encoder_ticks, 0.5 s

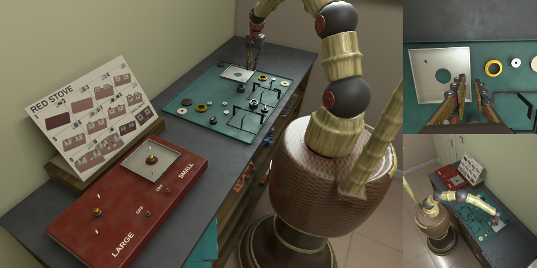R joints 59 40 22 67 0 51 43, 398 -616 82, 0 0 -100, -98 21 0, 18. Torso joints 257. Base. Camera 235 768 816, 24 -70 -67, -95 -31 -2
2722,2505,2294,2805,2049,2631,2535,18,257,0,0,2048

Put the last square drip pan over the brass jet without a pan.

2723,2531,2305,2798,2050,2603,2535,18,257,0,0,2048
